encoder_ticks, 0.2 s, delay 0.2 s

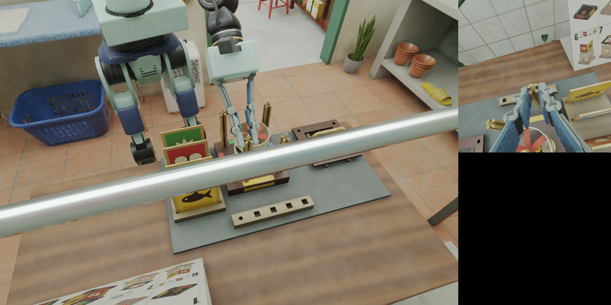R joints -54 44 -45 115 -20 -10 -121, 647 101 1022, 71 -11 -69, -16 -99 -1, 15. Torso joints 443. Camera 978 -85 1434, -58 26 -77, 42 91 -1
1435,2543,1534,3358,1822,1939,668,15,443

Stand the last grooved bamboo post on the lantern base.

1397,2579,1501,3426,1855,1870,678,0,443
